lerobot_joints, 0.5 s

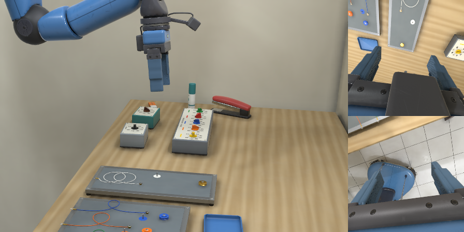R joints -17 -4 115 1 -100 172, 430 -109 210, 18 6 -98, 41 -91 1, 94. L joints 26 11 105 6 -109 -171, 484 388 253, 16 -3 -99, -53 84 -11, 94. Torso joints 830. Base. Camera 1256 -503 561, -60 74 -31, 77 64 3
{"right_j1.pos": -16.6, "right_j2.pos": -3.9, "right_j3.pos": 115.0, "right_j4.pos": 0.6, "right_j5.pos": -100.1, "right_j6.pos": 172.4, "right_grip.pos": 100, "left_j1.pos": 26.0, "left_j2.pos": 11.4, "left_j3.pos": 105.1, "left_j4.pos": 6.0, "left_j5.pos": -109.0, "left_j6.pos": -171.2, "left_grip.pos": 100, "t1.pos": 830.5, "forward.pos": 0.0, "left.pos": 0.0, "turn_left.pos": 0.0}

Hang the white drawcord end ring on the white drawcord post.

{"right_j1.pos": -16.7, "right_j2.pos": -4.3, "right_j3.pos": 115.5, "right_j4.pos": 0.6, "right_j5.pos": -100.1, "right_j6.pos": 172.5, "right_grip.pos": 100, "left_j1.pos": 26.1, "left_j2.pos": 11.1, "left_j3.pos": 105.7, "left_j4.pos": 6.1, "left_j5.pos": -109.2, "left_j6.pos": -171.3, "left_grip.pos": 100, "t1.pos": 830.5, "forward.pos": 31.7, "left.pos": 10.2, "turn_left.pos": -4.8}
